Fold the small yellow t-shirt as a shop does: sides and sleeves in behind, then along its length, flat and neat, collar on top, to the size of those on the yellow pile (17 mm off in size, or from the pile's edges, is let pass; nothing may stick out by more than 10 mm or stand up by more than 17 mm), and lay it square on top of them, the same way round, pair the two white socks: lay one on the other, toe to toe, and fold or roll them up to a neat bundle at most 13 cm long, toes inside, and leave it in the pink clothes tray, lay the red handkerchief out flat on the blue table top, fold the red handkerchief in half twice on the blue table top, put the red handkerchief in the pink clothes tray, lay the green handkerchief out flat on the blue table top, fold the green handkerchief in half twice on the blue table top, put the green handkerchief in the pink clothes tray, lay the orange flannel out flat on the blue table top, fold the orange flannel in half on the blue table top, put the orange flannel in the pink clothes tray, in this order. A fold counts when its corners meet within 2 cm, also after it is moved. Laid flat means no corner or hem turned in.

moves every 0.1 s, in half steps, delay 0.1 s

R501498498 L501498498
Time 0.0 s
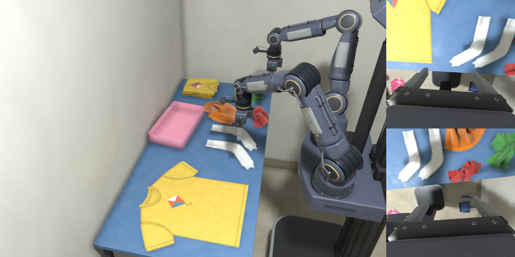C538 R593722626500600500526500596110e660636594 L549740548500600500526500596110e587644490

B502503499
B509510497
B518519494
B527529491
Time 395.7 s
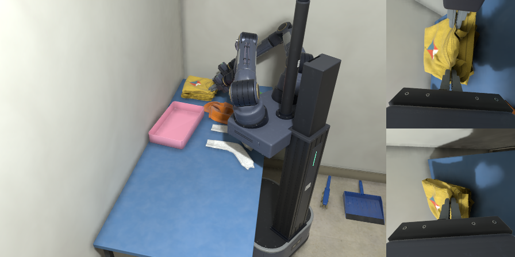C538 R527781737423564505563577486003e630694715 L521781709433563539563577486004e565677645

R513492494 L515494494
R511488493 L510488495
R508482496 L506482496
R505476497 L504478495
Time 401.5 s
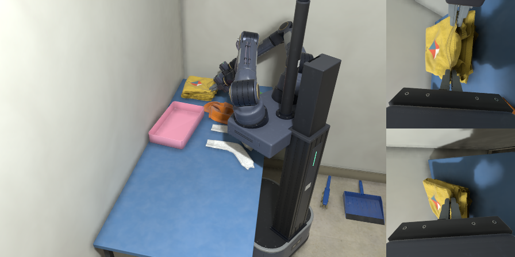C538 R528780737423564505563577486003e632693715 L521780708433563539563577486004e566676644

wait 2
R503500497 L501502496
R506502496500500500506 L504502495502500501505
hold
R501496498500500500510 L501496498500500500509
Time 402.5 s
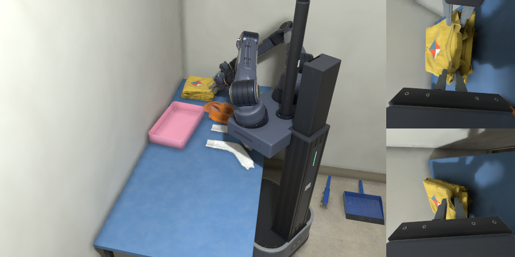C538 R529779737423564505563577486018e632692715 L521779708433563540563576487018e566676644

hold
hold
hold
R506498496 L504498495
R511498493 L510498495
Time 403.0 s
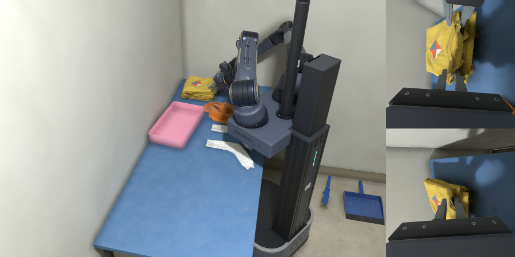C538 R528779737423564505563577486018e632692715 L521779708433563540563576487018e566675644

R517500493 L517500493
R522500492 L522500491
R526500492 L527500490
R527498490 L529500489
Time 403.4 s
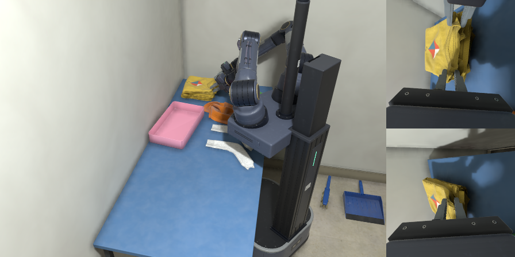C538 R532779736423564505563577486018e636692715 L525779707433563540563576487018e569675643

R528498491 L527500488
R527498490 L527498490
R527494490 L525494489e507496498
R526490492 L523490489500500500503e505492497
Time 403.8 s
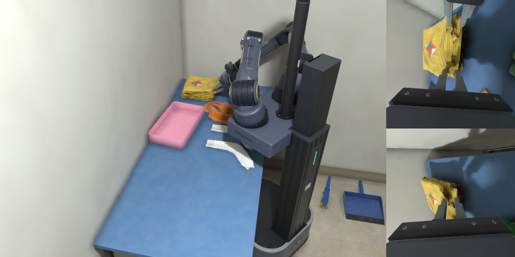C538 R538779734423564505563577486018e642691714 L531779705433563540563576487018e572674643

R523482495 L521482488e506484494
R518476498501500498503 L516476489
R509476499501500492500 L509474492497498495500
R504476501498500487505 L502476494494496487500
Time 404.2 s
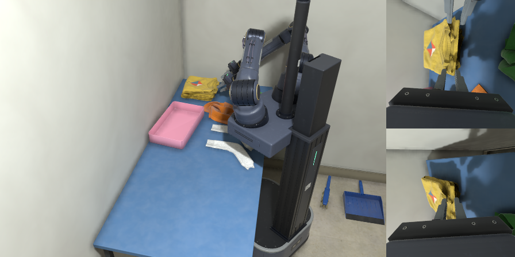C538 R543776734424565505564576486018e643685713 L535776704433563539563576486021e572670641

R502478501498500482500 L499478496491496484500
R504478501498500482500 L502478494491496484504
R504476501498502482500 L502476494491496482500
R504472501498502480503 L502474494491496482500
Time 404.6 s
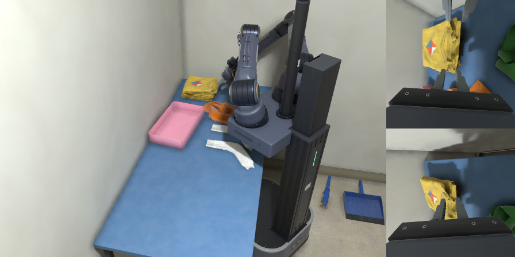C538 R543771734432573504572567485023e633671710 L536771703440572533572567484025e562663640

R501472503498500480500 L501474496491496482500
R501472503498500482500 L501472496491496484503
R501472503498502482500 L501472498491494484500
R499470502500502481503 L499470497491494482500
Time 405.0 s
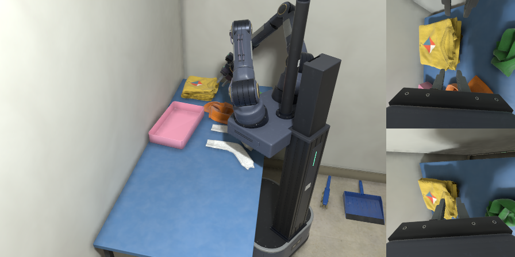C538 R544766735443582503581557483026e622659704 L536765703448582526580557482028e552658638

R495470503499500483500 L497472497492496485500
R495472503499500485500 L497474497492496487500
R497478501498502487500 L501478498493498489500
R497482501499502491500 L501484498497498491503
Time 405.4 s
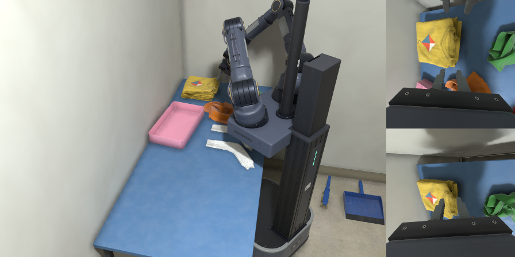C538 R543760736453588502587546482029e613652699 L535760703457588519587546481028e544655635

R498490499499500496500 L499490497
hold
hold
R499500496
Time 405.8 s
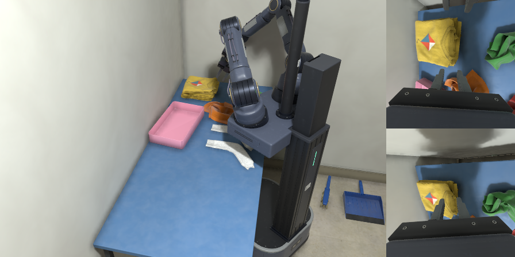C538 R543759737456590502588544481029e612651698 L535758703459590518588544481031e542654635

hold
hold
hold
B498500503
B491500513
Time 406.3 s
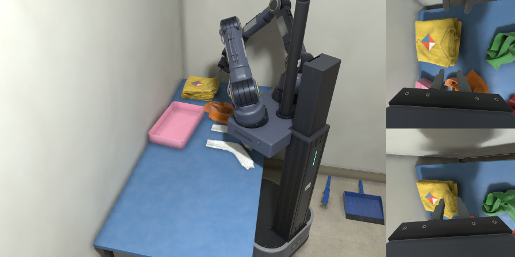C538 R542759736456590502588544481029e612652698 L535759702459590518588544482031e542654635

B481500527
L503496492500500500500 B472500541
B464499552
B457499562
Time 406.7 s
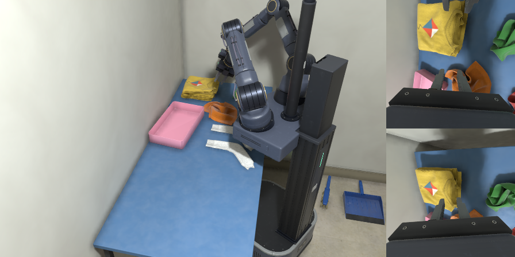C538 R534759721456590497590544491029e607651690 L530758686458590513590544491031e545654620

B452498570
B450498573
B448497577
B450498574
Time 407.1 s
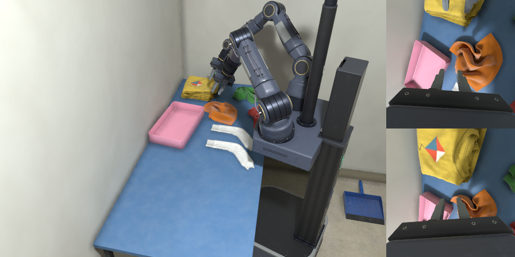C538 R522759689458590488589544511029e599651675 L526758654456590504589543511031e554654592

B453498569
B457499562
B464499552
B473499540
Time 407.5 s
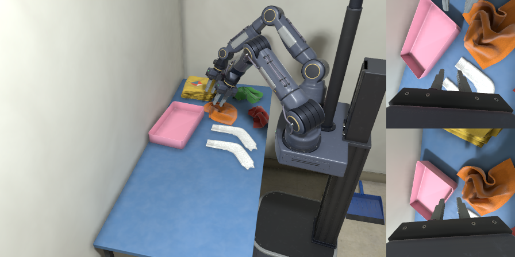C538 R517759659461590480586544527029e596652660 L528758626456590495586544527031e567655571

B482499527
B491500513
hold
hold
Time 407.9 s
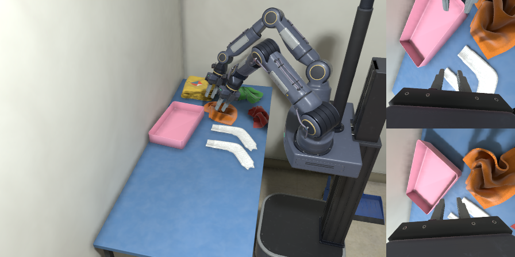C538 R517759651462590478584543532029e595652656 L529759619456590493584543532031e571655566

hold
hold
R504498495501502498500 L507498492501494498500
R503500491501504496503 L511500485501488496500
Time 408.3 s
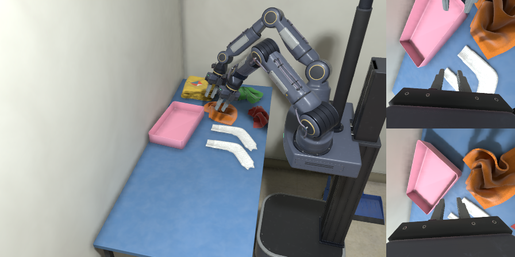C538 R517759651462590478585543531029e595651656 L529759619457590493584543533031e571654566

R503500486504506493500 L518500477504482493500
R503500484505510491500 L525500470505478491503
R503502480505512491500 L530502466506472489500
R504504480506512489500 L532502467506470489504
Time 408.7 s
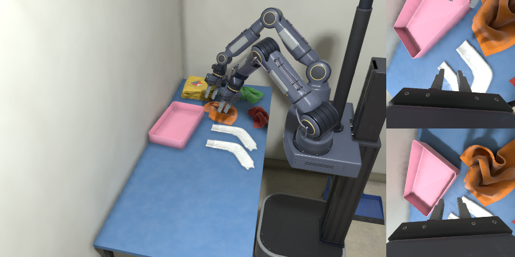C538 R517759648466593483589537526032e592649649 L534759613464593489580537548031e571652563

R504504480506510489500 L532504467506470489500
R504504480506512489500 L531504464506470489504
R504506480506512489500 L533506465506468489500
R504508480506512489503 L532506467506468489500
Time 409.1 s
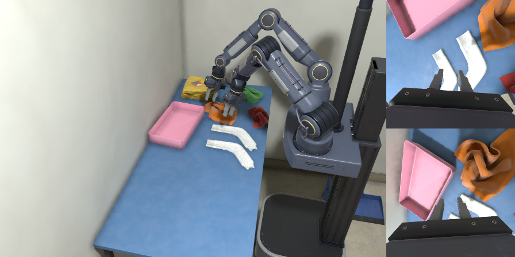C538 R518761645473596489594529520032e588648641 L541760606474596486570528566035e570649560

R504508482506512489500 L534506467504470487500
R504508482506512489500 L534508467506470487503
R504510480506512489500 L534508469506470489500
R504510480506512489500 L534508469506470489500
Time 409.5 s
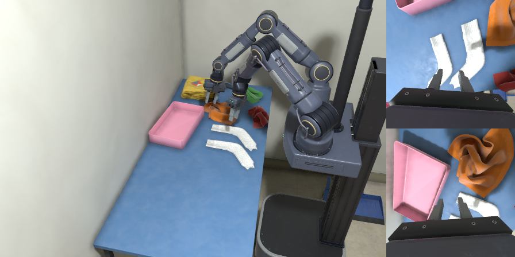C538 R518763641480598495597521512035e583648632 L547762600486598486555520581038e569647556

R504510480506512489500 L536508470506468489500
R504508482503512491500 L534508469507468492500
R506508481501514490500 L536510468508470494500
R505510479501514490500 L539512467509470497503
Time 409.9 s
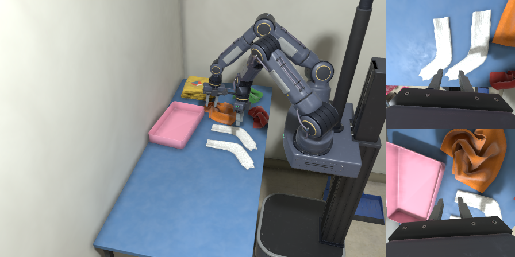C538 R519766637488599500599512502035e580650625 L556765593495599489533512594038e569645553

R504512476499514489500 L541512467509468499500
R504514476499514491500 L541514467509468499504
R506516477499514491500 L540518469509468499500
R505518479501514492500 L538522469509468499500
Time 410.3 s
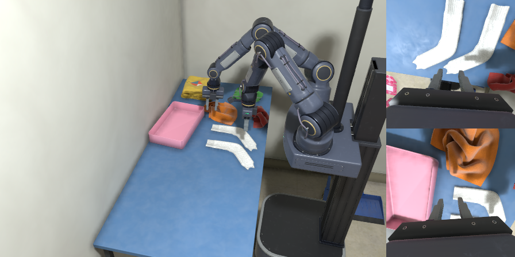C538 R520769633494600500600506493035e576653620 L563768587498600494513506599042e572641552

R504522480499514491500 L535524472509468499500
R504524482499514491500 L532526475511468499500
R503526486499514491500 L523530480511468499500
R503530491501514492500 L517534487509470499500
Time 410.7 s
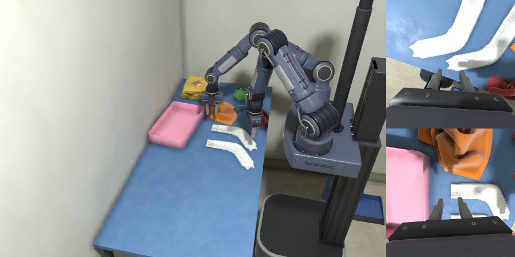C538 R520774629501600499598499483035e573659616 L569774582499600501489498599042e575641555

R504538495500514494500 L511542493506472500500
R503546499499512496500 L506548496506476502500
R502544501499508497500 L503544499504482501500
R503536499499506497500 L502536501502488501500
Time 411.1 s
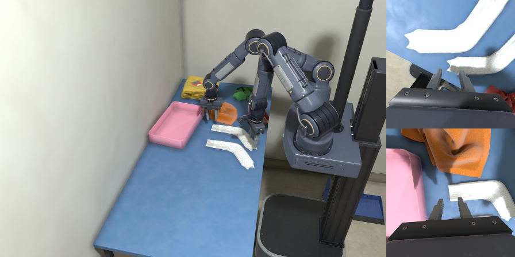C538 R520783629505600499596495474035e569666616 L570783581498600505472495596042e576648563

R503520499 L500520500502494501500
hold
hold
hold
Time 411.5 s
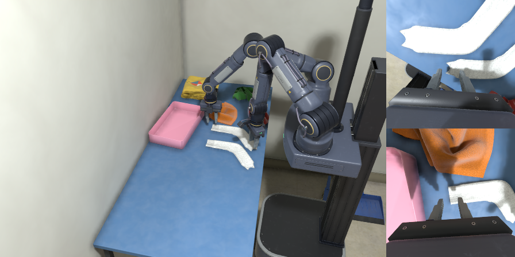C538 R521786629506600498596494473035e568668616 L570786581498600506469494595042e575650565

hold
hold
L502500501
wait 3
R503508499 L504508499
R503516499 L504516499
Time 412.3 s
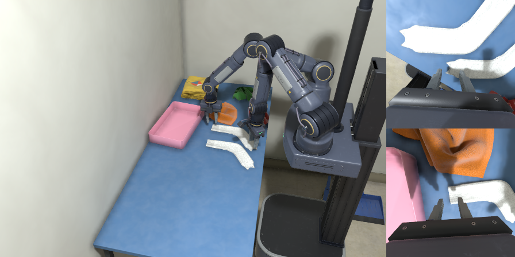C538 R521786629506600498596494473035e568669616 L570787581498600506469494595042e575651566

R503520499 L504520499
R503518499 L504520499
R503520499 L506520500
R503518499 L505518497
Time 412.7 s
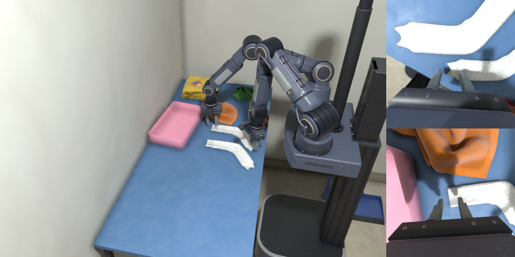C538 R521791629506600498596494473035e566672616 L571791581498600506469494595042e576655569

R503510499 L503512499
R503502499
hold
hold
hold
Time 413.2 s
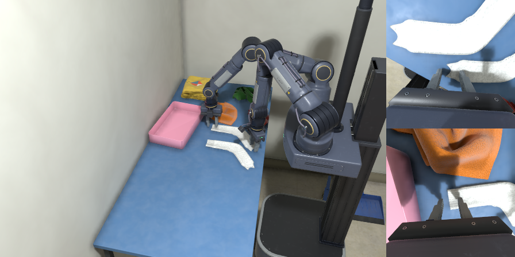C538 R521793629506600498596494473035e566673616 L571793581498600506469494595042e575656570

R501500498 L503500499
R501502498 L503502499
R503504499
R503504499 L501502498
R503504499 L501504498
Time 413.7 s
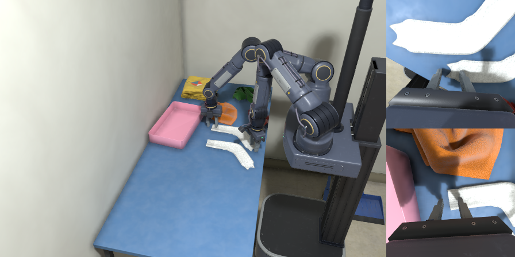C538 R521794629506600498596494473035e566674616 L571793581498600506469494595042e575657571

R501504498 L501504498
R501504498 L502504501
R503504499 L502504501
R502502501 L503504499
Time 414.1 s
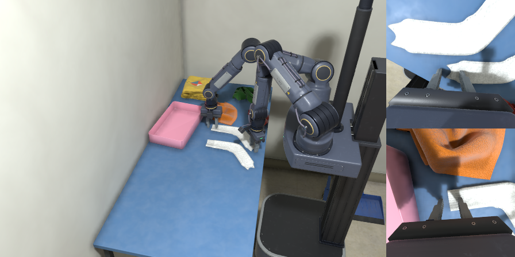C538 R521795629506600498596494473035e565675616 L571794581498600506469494595042e575658571

R502502501 L501502498
R501504498 L501502498
R503504499 L500502500
hold
